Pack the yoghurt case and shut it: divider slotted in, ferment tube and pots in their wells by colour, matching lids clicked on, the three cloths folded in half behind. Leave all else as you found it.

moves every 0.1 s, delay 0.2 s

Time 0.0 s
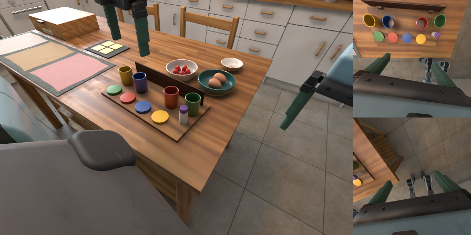C546 R556551281500600500568500426110e593509215 L474540344500600500568500426110e402504323 E547546

hold
E490499
E465496
E432493
E403490
E389488
E393488
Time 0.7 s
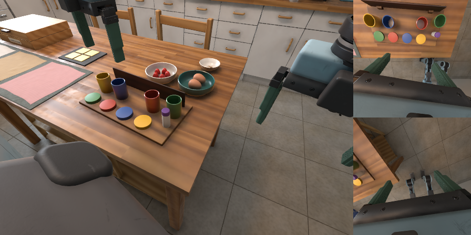C545 R546552290500600500579500439110e594509231 L454541338500600500580500439110e387504304 E537545

E417491
E450495
hold
hold
hold
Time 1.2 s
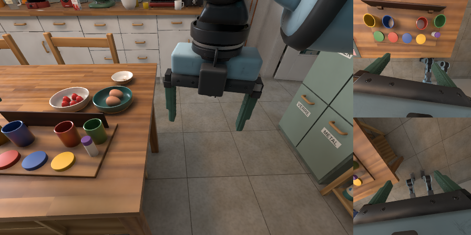C542 R513553303500600500598500482110e583510272 L409542304500600500598500482110e365505244 E510542

hold
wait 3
B500503501
B500507503
B500511505
B500515507
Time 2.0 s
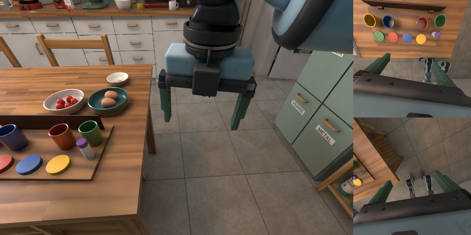C542 R512553303500600500598500483110e582510273 L409542303500600500599500483110e365505243 E510542

B500518508
B500522510
B501525511
B501528512
B500531514
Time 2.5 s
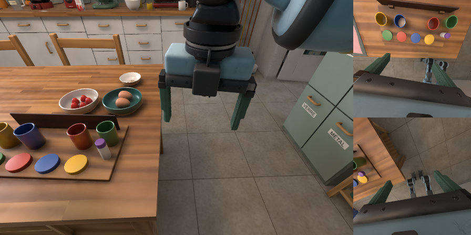C542 R512553303500600500598500483110e584510272 L409542303500600500599500483110e366505243 E510542

B500533515
B500535515
B500537516
B500537517
B500538517
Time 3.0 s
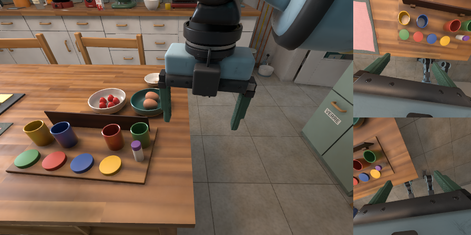C542 R512553303500600500598500483110e582510273 L409542303500600500599500483110e365505242 E510542

B500538517
B500538517
B500536516
B500535515
B500534515
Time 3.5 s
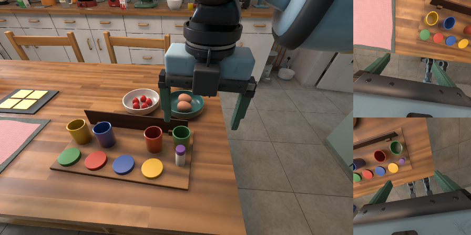C542 R512553303500600500598500483110e585510272 L409542303500600500599500483110e367505243 E510542

B500532514
B500529513
B500526512
B501523510
B501519508
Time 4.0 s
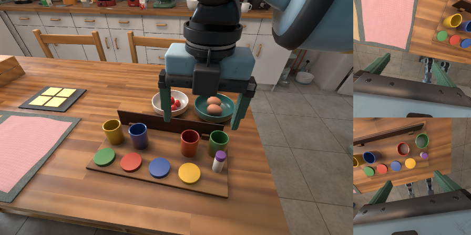C542 R512553303500600500598500483110e582510273 L409542303500600500599500483110e365505242 E510542

B500515507
B500512506
B500508504
hold
B500501500
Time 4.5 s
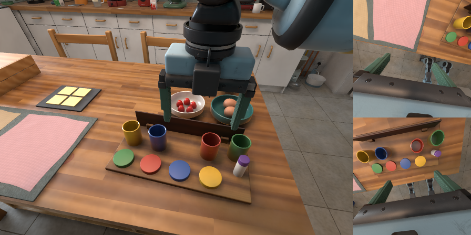C542 R512553303500600500598500483110e583510273 L409542303500600500599500483110e365505243 E510542

B500502500
B501504500
B501506500
B501508500
B501510500
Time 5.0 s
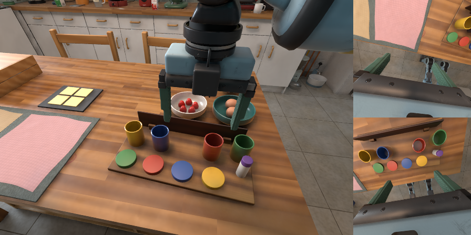C542 R512553303500600500598500483110e582510273 L409542303500600500599500483110e365505242 E510542

B501512500
B502513500
B502515500
B502517500
B502518500
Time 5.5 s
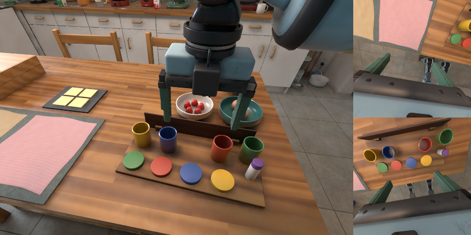C542 R512553303500600500598500483110e582510273 L409542303500600500599500483110e365505242 E510542

B503519500
B503521500
B503523500
B503525500
B504526500
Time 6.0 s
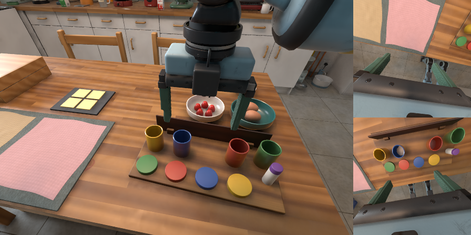C542 R512553303500600500598500483110e582510273 L409542303500600500599500483110e364505242 E510542

B504527500
B504529500
B504530500
B504531500
B504532500
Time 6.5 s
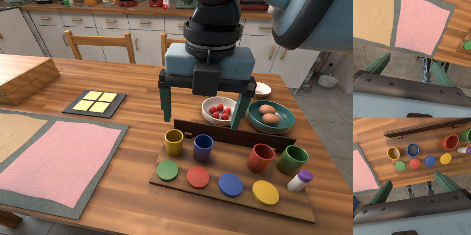C542 R512553303500600500598500483110e582510273 L409542303500600500599500483110e365505242 E510542

B505533499
B505535499
B505536500
B505537500
B505537500
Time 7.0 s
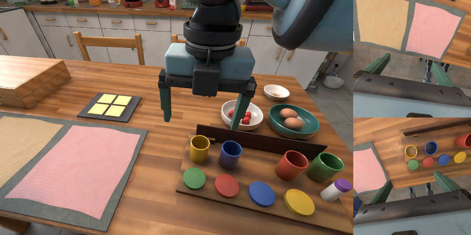C542 R512553303500600500598500483110e584510272 L409542303500600500599500483110e366505242 E510542

B505537500
B505538500
B505539500
B505540500
B505540500
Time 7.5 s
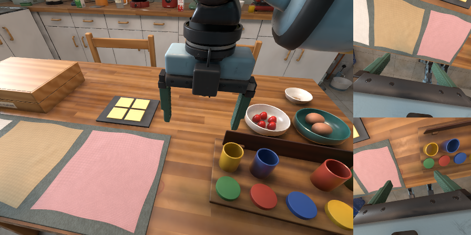C542 R512553303500600500598500483110e584510272 L409542303500600500599500483110e367505242 E510542

B505540500
B506540500
B506541500
B505541500
B505540500
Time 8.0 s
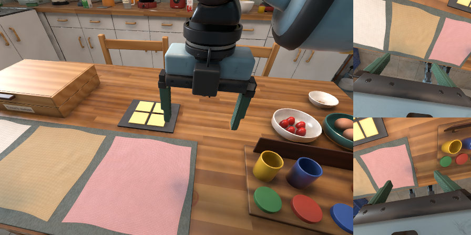C542 R512553303500600500598500483110e582510273 L409542303500600500599500483110e364505242 E510542

B506540500
B506540500
B505540500
B505540500
B505540500
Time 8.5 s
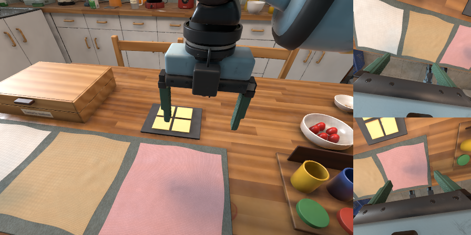C542 R512553303500600500598500483110e582510273 L409542303500600500599500483110e365505242 E510542

B505539500
B505538499
B505537499
B505536500
B505535500
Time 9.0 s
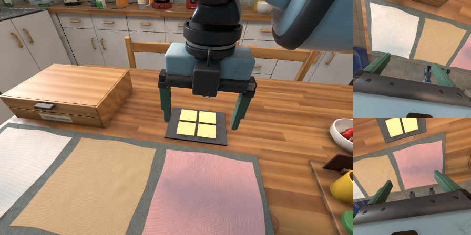C542 R512553303500600500598500483110e582510273 L409542303500600500599500483110e365505242 E510542

B505535500
B505534500
B504533500
B504531500
B504530500
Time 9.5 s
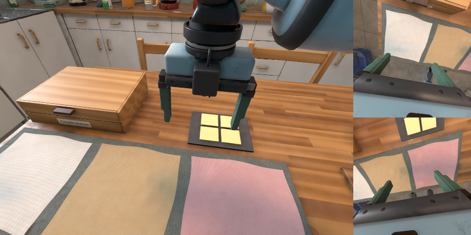C542 R512553303500600500598500483110e584510272 L409542303500600500599500483110e367505242 E510542

B504529500
B504528500
B504527500
B503525500
B503523500
